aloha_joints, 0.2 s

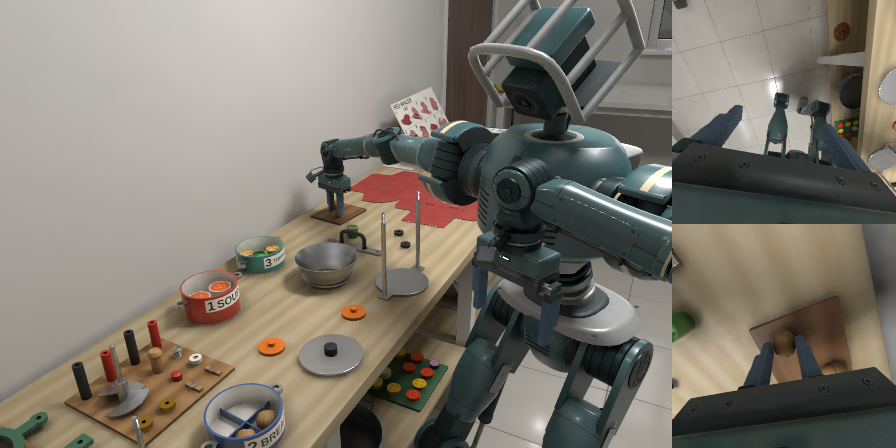R joints 110 107 -134 23 -69 75 -95, -12 -821 836, 0 0 -100, 17 -99 0, 31. L joints 104 49 -79 130 -69 100 -97, 314 161 1061, 0 0 -100, 0 -100 0, 110. Torso joints 379. Base. Camera 888 603 1526, -49 -77 -40, -83 55 -5
[1.808, 0.859, -1.381, 2.264, -1.211, 1.748, -1.688, 1.00, 1.923, 1.873, -2.337, 0.397, -1.210, 1.314, -1.649, 0.28, 0.379, 0.000, 0.000, 0.000]

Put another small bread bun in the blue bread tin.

[1.808, 0.862, -1.381, 2.266, -1.211, 1.748, -1.689, 1.00, 1.704, 1.909, -2.137, 0.516, -1.202, 1.320, -1.593, 0.27, 0.379, 0.000, 0.000, 0.000]
